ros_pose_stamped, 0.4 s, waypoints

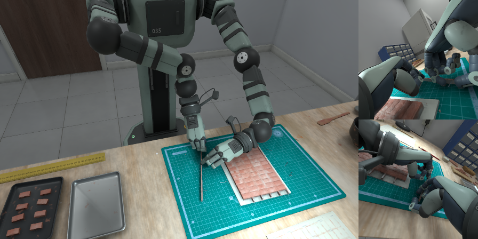R 533 26 5, 12 32 -94, 94 -35 0, 5, tips 15 26 90, 15 52 92, 5 36 62, -8 34 55. L 601 -4 17, -6 -74 -67, -51 60 -62, 0, tips 18 -38 68, 14 -42 105, 5 -37 63, -9 -34 56. Camera 965 -196 544, -71 22 -66, 28 96 2
right_pose: {position: {x: 0.5331, y: 0.0260, z: 0.0052}, orientation: {x: -0.808, y: -0.564, z: -0.143, w: 0.100}}
right_gripper: {position: 0.0053}
right_thumb: {thumb_x: 0.0148, thumb_y: 0.0264, thumb_z: 0.0904}
right_index: {index_x: 0.0152, index_y: 0.0523, index_z: 0.0918}
right_middle: {middle_x: 0.0052, middle_y: 0.0364, middle_z: 0.0625}
right_ring: {ring_x: -0.0083, ring_y: 0.0339, ring_z: 0.0555}
left_pose: {position: {x: 0.6007, y: -0.0039, z: 0.0166}, orientation: {x: 0.232, y: -0.884, z: 0.384, w: 0.133}}
left_gripper: {position: 0.0000}
left_thumb: {thumb_x: 0.0182, thumb_y: -0.0376, thumb_z: 0.0675}
left_index: {index_x: 0.0142, index_y: -0.0418, index_z: 0.1051}
left_middle: {middle_x: 0.0052, middle_y: -0.0369, middle_z: 0.0627}
left_ring: {ring_x: -0.0088, ring_y: -0.0335, ring_z: 0.0559}

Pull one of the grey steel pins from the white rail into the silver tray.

right_pose: {position: {x: 0.5346, y: 0.0258, z: 0.0045}, orientation: {x: -0.808, y: -0.563, z: -0.142, w: 0.100}}
right_gripper: {position: 0.0000}
right_thumb: {thumb_x: 0.0148, thumb_y: 0.0324, thumb_z: 0.0904}
right_index: {index_x: 0.0152, index_y: 0.0473, index_z: 0.0918}
right_middle: {middle_x: 0.0056, middle_y: 0.0365, middle_z: 0.0623}
right_ring: {ring_x: -0.0082, ring_y: 0.0338, ring_z: 0.0554}
left_pose: {position: {x: 0.6000, y: -0.0049, z: 0.0123}, orientation: {x: 0.233, y: -0.884, z: 0.381, w: 0.135}}
left_thumb: {thumb_x: 0.0181, thumb_y: -0.0376, thumb_z: 0.0675}
left_index: {index_x: 0.0144, index_y: -0.0398, index_z: 0.1043}
left_middle: {middle_x: 0.0052, middle_y: -0.0369, middle_z: 0.0626}
left_ring: {ring_x: -0.0088, ring_y: -0.0335, ring_z: 0.0558}
